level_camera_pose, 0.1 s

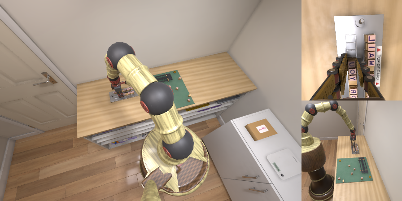R -266 970 594, -1 100 4, -28 -4 96, 21. Base. Camera 1015, 0 88 48, 100 0 0
R433743398499600504472496596021 B500500500

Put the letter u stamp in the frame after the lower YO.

R434743399500600503472497596031
